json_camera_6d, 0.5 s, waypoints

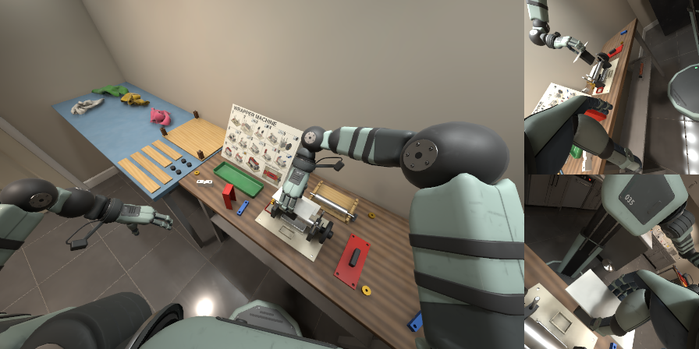R 102 89 544, 6 69 73, -61 60 -52, 50, tips 13 7 105, 18 70 105, 3 70 105, -10 70 102. L -342 172 548, 0 66 75, -97 19 -17, 81, tips 13 9 104, 20 -88 105, 5 -89 105, -8 -34 55. Base. Camera 711, 0 -66 -75
{"right": {"position": [0.102, 0.089, 0.544], "rotation": [0.790, 0.412, -0.454, -0.610, 0.600, -0.517], "gripper": 0.050, "thumb": [0.013, 0.007, 0.105], "index": [0.018, 0.070, 0.105], "middle": [0.003, 0.070, 0.105], "ring": [-0.010, 0.070, 0.102]}, "left": {"position": [-0.342, 0.172, 0.548], "rotation": [0.248, 0.729, -0.637, -0.969, 0.185, -0.165], "gripper": 0.081, "thumb": [0.013, 0.009, 0.104], "index": [0.020, -0.088, 0.105], "middle": [0.005, -0.089, 0.105], "ring": [-0.008, -0.034, 0.055]}, "base": [0.000, 0.000, 0.000]}

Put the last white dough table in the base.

{"right": {"position": [0.103, 0.146, 0.611], "rotation": [0.794, 0.413, -0.447, -0.605, 0.607, -0.515], "gripper": 0.036, "thumb": [0.013, 0.034, 0.100], "index": [0.017, 0.055, 0.103], "middle": [0.004, 0.061, 0.103], "ring": [-0.011, 0.066, 0.101]}, "left": {"position": [-0.342, 0.172, 0.548], "rotation": [0.248, 0.729, -0.638, -0.969, 0.186, -0.165], "gripper": 0.081, "thumb": [0.013, 0.009, 0.104], "index": [0.020, -0.088, 0.104], "middle": [0.005, -0.088, 0.105], "ring": [-0.008, -0.034, 0.055]}, "base": [0.000, 0.000, 0.000]}
